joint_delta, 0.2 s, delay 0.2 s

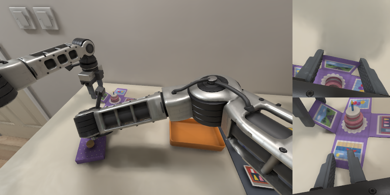R joints 87 -19 -109 77 -146 72 100, 476 216 16, 78 23 -58, 28 -96 0, 22. L joints 87 35 -82 57 84 -93 -74, 580 286 40, 1 0 -100, 99 -10 1, 62. Torso joints 311. Base. Head 5 38. Camera 126 8 377, 79 7 -61, 9 -100 0

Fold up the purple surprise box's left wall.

R498500500497505497496500 L513487507514502481527498 B500500500
